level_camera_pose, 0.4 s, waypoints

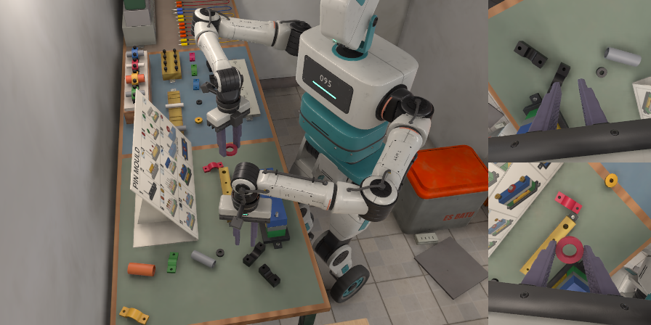R -45 964 972, 0 100 0, 74 0 68, 47. L 4 1022 668, 0 100 0, -100 0 10, 31. Base. Camera 1110, 0 73 69, 100 0 0
R489741493500600500574500568047 L501756417500600500400500510031 B500500500

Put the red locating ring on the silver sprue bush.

R512742467500600500559500581037
